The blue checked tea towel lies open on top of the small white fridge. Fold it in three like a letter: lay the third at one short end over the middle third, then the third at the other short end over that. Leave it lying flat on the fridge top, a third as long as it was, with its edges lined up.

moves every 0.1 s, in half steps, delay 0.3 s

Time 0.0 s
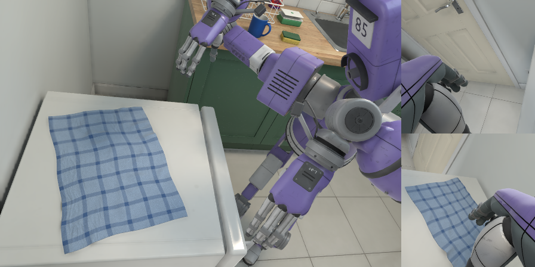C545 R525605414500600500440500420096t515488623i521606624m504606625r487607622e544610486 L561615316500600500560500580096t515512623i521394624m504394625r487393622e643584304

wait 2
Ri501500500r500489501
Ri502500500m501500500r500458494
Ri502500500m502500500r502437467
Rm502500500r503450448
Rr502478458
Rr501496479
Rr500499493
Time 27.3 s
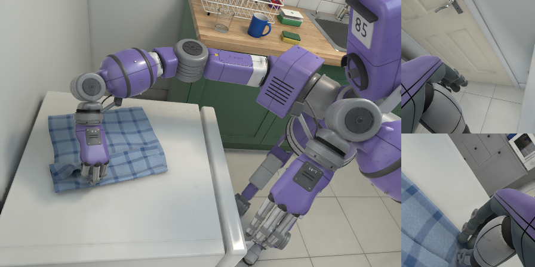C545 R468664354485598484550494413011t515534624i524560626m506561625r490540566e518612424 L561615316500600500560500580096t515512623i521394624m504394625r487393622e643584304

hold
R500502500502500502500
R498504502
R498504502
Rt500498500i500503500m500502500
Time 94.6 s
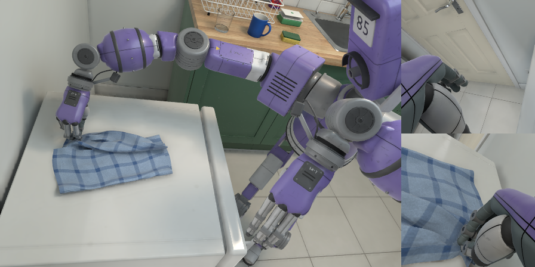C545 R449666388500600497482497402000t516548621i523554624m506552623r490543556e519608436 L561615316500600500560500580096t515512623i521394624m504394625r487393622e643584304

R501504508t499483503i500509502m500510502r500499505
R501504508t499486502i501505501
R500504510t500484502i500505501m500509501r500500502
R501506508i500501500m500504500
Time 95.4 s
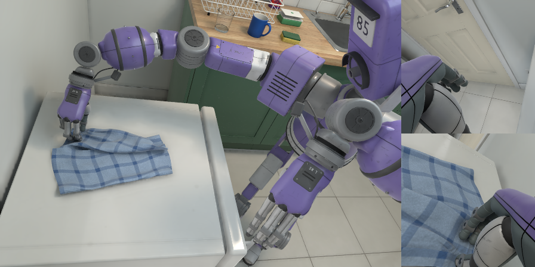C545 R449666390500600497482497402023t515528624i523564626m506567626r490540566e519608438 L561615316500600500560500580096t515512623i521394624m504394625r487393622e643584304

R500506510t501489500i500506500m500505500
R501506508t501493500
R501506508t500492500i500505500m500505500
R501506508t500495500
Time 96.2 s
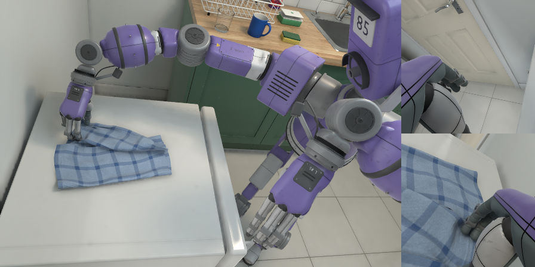C545 R450666393500600498482498402049t515511624i524575626m506576626r490540566e519607440 L561615316500600500560500580096t515512623i521394624m504394625r487393622e643584304

Rt501516499i499492499m500493498r500500497
Rt501515498m500494498r500500497
Rt500509499i500496500m500496500r500500497
Rt500502500r500500497
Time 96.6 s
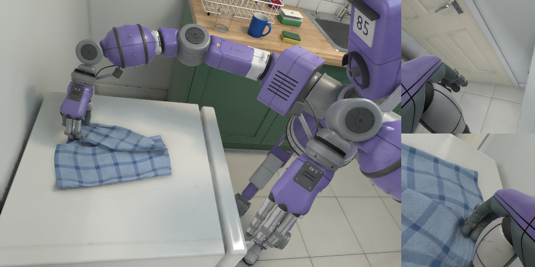C545 R450666393500600498482498402037t515519624i523570625m506571624r490540565e519607441 L561615316500600500560500580096t515512623i521394624m504394625r487393622e643584304

Rt500498501m500499501r500500497
Ri500499500r500501497
Rm500499500r500501499
Rt500497501r500501501
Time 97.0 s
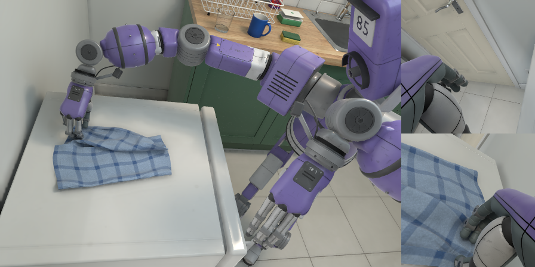C545 R450666393500600498482498402025t516527623i523566625m506567624r490540561e519608441 L561615316500600500560500580096t515512623i521394624m504394625r487393622e643584304

Rr500500502
Rm500500501r500500502
Ri500501501r500500502
R500506500t499495501i500504501m500503501r500499503
R500506498t499496501i500505500m500504500r500499504
R499506496i500505500m500505500
R499506496t500499501i500501500m500501500r500500502
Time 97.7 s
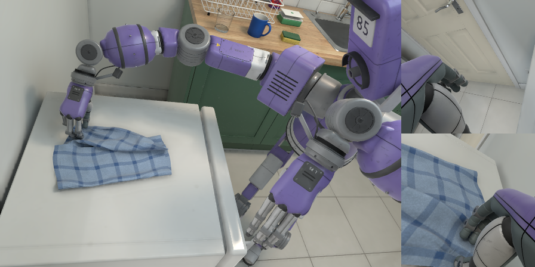C545 R450666393500600498482498402026t516526623i523567625m506567625r490541563e519608441 L561615316500600500560500580096t515512623i521394624m504394625r487393622e643584304

R499506496i500499500
R499508496
R499508496t500509498i500496499m500496498r500500499
R499508494t501518495i499492498m500492497r500500497
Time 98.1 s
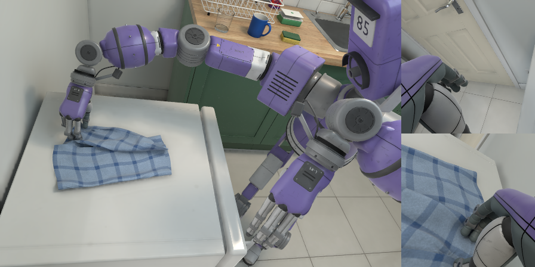C545 R450666392500600498482498402032t515523624i523570625m506570625r490540566e519608440 L561615316500600500560500580096t515512623i521394624m504394625r487393622e643584304

Rt502524493i499490497m500490496
R499504496i499492498m500492498r500500497
Ri500495499m500495499r500500497
Rt500504499i500496500m500496500
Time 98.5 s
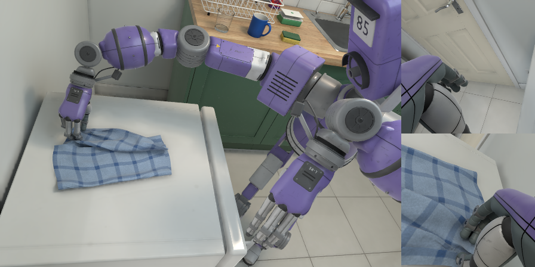C545 R450666391500600498482498402014t516535621i523564624m506564623r490540564e519608439 L561615316500600500560500580096t515512623i521394624m504394625r487393622e643584304

Rt500502500r500500497
Rt499499502i500498501m500499501r500501497
Rt499496502i500500501m500500501
Rt499495503m500500501r500501498
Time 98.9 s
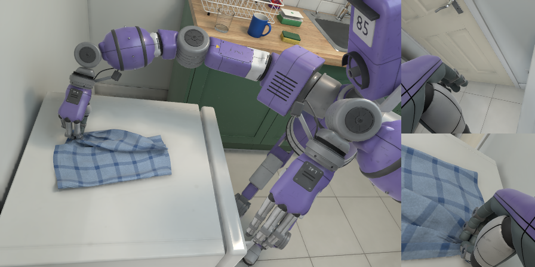C545 R449666390500600498482498402000t517545619i523559623m506558622r490540561e519608438 L561615316500600500560500580096t515512623i521394624m504394625r487393622e643584304

Rt499495502m500500501r500501498
Rt499495502i501501501m500501501r500501500
Rt499496502r500500502
Rt499496502i501502501r500499503
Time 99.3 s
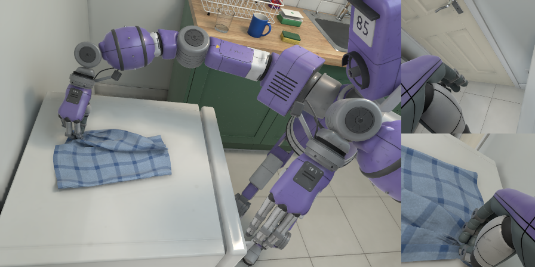C545 R449666390500600498482498402002t516541622i523558624m506558624r490542557e519608438 L561615316500600500560500580096t515512623i521394624m504394625r487393622e643584304

Rm500501501r500499503
Ri500501500r500499503
Rt500496501r500500503
hold
R499504506502500500500t500494501i500502500m500503500r500500502
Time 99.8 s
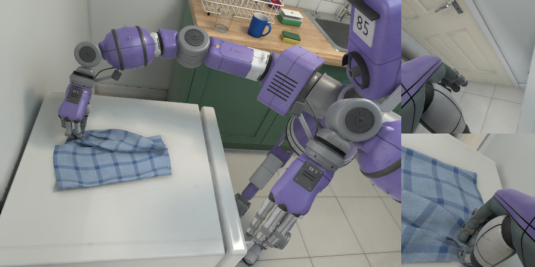C545 R449666390500600497482497402005t515539623i524560625m506559624r490541560e519608438 L561615316500600500560500580096t515512623i521394624m504394625r487393622e643584304

R500502510504500499500t500493501r500499503
R502502513506500499500t499487501i500508500m500509500r500499503
R504500513t499492501i500503501m500503501
R502500513t500488501i500507501m500507501
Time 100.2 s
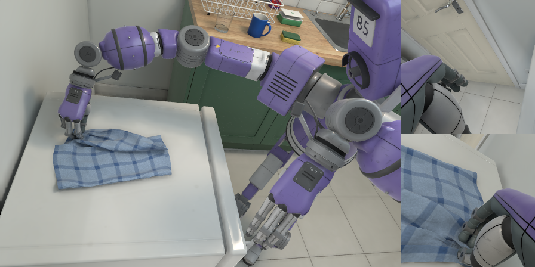C545 R449666391500600498482498402009t516537623i524561625m506560625r490541563e519608439 L561615316500600500560500580096t515512623i521394624m504394625r487393622e643584304

R500502510i500503500m500503500
R501502506t500487500i500509500m500508500
R501502506t500494500i500503500m500501500
R501502506t500491500i500507500m500505500
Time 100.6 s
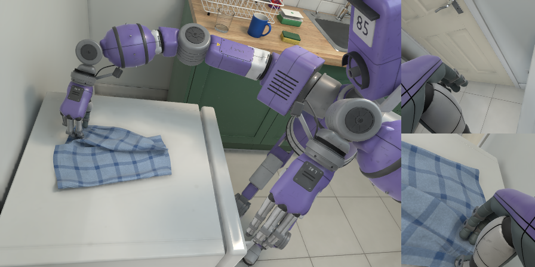C545 R450666393500600501482501402027t515526624i524567626m506568625r490540566e519607440 L561615316500600500560500580096t515512623i521394624m504394625r487393622e643584304

R501502506
R501502506t500494500i500510499m500509500
R501502506t500499500i500506499m500505500
R501500506t500496500i500510499m500509500
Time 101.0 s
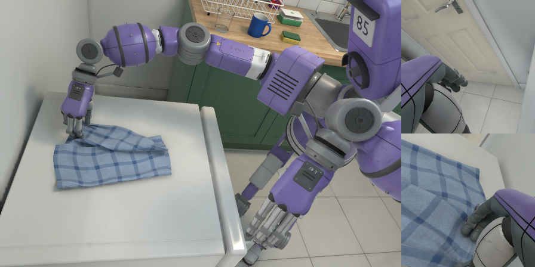C545 R450666395500600501482500402042t515516624i524574625m506573625r490540566e519607441 L561615316500600500560500580096t515512623i521394624m504394625r487393622e643584304

R501500506t500498500i500503500
R501500504t500494500i500504501m500510500
R501500504t500497500i500500501
R501502506t500494500i500503501m500509500
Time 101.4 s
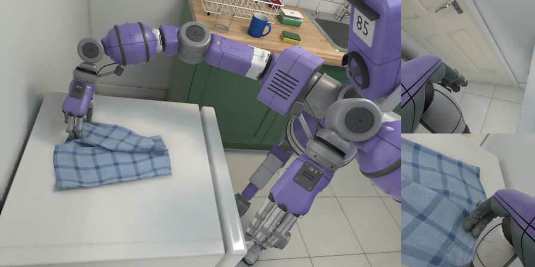C545 R450666396500600501482501402057t515511624i524585624m506582625r490540566e520607443 L561615316500600500560500580096t515512623i521394624m504394625r487393622e643584304

R501502506t500497500i500502500
R501500506t500495500i500505500m500507500
R501500506i500504500m500505500
hold
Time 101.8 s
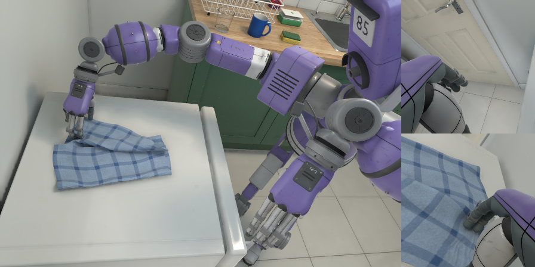C545 R450666397500600500482500402067t515507624i524587626m506591625r490540566e520607444 L561615316500600500560500580096t515512623i521394624m504394625r487393622e643584304

Rm500499501
Ri500499500m500497501
Rm500495500
R500500500m500495500
R500494500m500496500
R500486500t500503500i500498500m500497500
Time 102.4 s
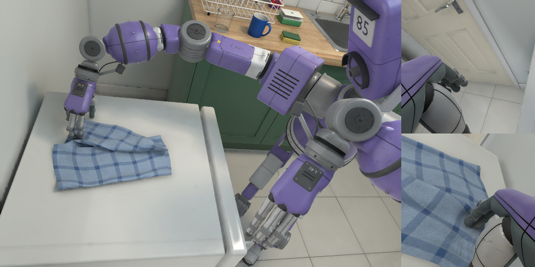C545 R451666398500600500482500402075t515503624i524591626m506595625r490540566e520607445 L561615316500600500560500580096t515512623i521394624m504394625r487393622e643584304

R500486500t500508500i500492500m500493500
R500490500t500512500i500489500m500488500
R500496498t500511500i500489500m500488500
Rt500510500i500490500m500493500
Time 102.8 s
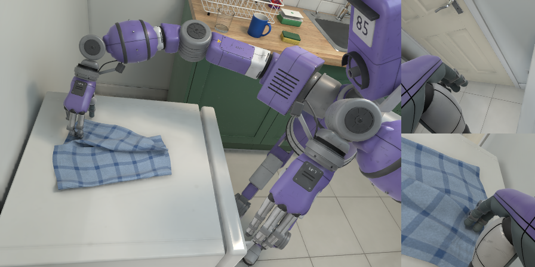C545 R451664398500600501482501402072t515503624i524590626m506590625r490540566e520606445 L561615316500600500560500580096t515512623i521394624m504394625r487393622e643584304

Rt500503500i500495500m500495500
Rt500502500i500497500
R500498498500502500500t500499500i500498500m500499500
R502498498498502500500t501507499i500495499m500497499r500500499
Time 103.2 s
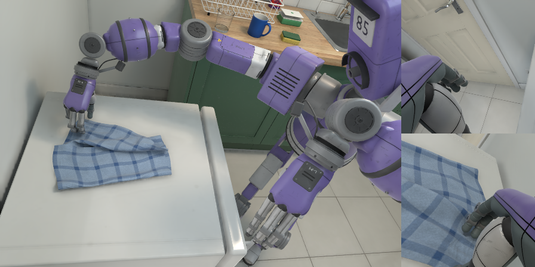C545 R451663398500600501482501402046t515516625i524577626m506577625r490540566e520606445 L561615316500600500560500580096t515512623i521394624m504394625r487393622e643584304

Rt500502500i500500499m500499500r500500501
R500500500t500505499i500499499m500497499r500501500
Rt500499500i500502500m500501500r500500501
R500502500m500501500
